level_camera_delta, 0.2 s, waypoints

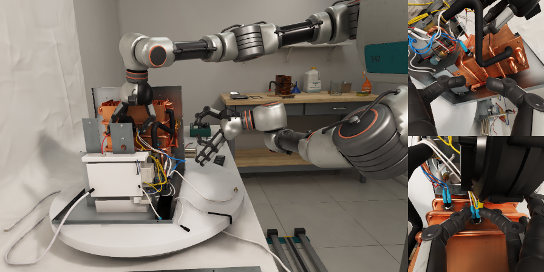R -207 184 793, -13 98 18, -98 -10 -16, 9, tips 0 -15 145, 23 78 145, 0 11 146, -23 78 145. L -33 196 807, -96 20 18, -6 -81 59, 27, tips 0 23 129, 23 -102 130, 0 -22 131, -23 -102 129. Base. Camera 475, -1 26 97, 100 3 0

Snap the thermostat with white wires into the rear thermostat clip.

R499503500500500500491t500526487i500500500m500458469r500500500 L500500500500500500501t500500500i500501500m500500500r500500500 B500500500
